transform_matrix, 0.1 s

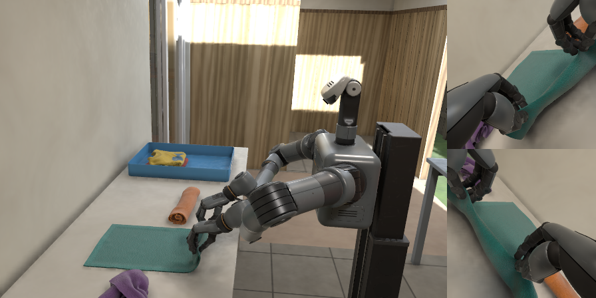R 515 -76 871, 24 0 -97, 93 30 23, 0, tips 17 43 121, 25 59 125, 6 57 124, -13 51 121. L 510 101 873, 23 1 -97, -95 24 -22, 1, tips 18 -44 121, 25 -61 124, 6 -62 125, -13 -55 121. Base. Camera 321 1264 1605, 10 -95 -30, -99 -11 3
right matrix: -0.291 0.927 0.237 0.515 0.954 0.299 0.003 -0.076 -0.068 0.227 -0.971 0.871; gripper: 0.000; thumb: 0.017 0.043 0.121; index: 0.025 0.059 0.125; middle: 0.006 0.057 0.124; ring: -0.013 0.051 0.121
left matrix: -0.228 -0.945 0.234 0.510 -0.971 0.238 0.011 0.101 -0.066 -0.225 -0.972 0.873; gripper: 0.001; thumb: 0.018 -0.044 0.121; index: 0.025 -0.061 0.124; middle: 0.006 -0.062 0.125; ring: -0.013 -0.055 0.121
base: 0.000 0.000 0.000

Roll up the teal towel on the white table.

right matrix: -0.296 0.913 0.279 0.531 0.952 0.307 0.005 -0.076 -0.081 0.267 -0.960 0.871; thumb: 0.021 0.069 0.107; index: 0.023 0.038 0.116; middle: 0.006 0.047 0.120; ring: -0.013 0.052 0.121
left matrix: -0.226 -0.937 0.268 0.521 -0.971 0.237 0.011 0.102 -0.074 -0.258 -0.963 0.872; gripper: 0.000; thumb: 0.021 -0.068 0.108; index: 0.023 -0.042 0.116; middle: 0.006 -0.051 0.120
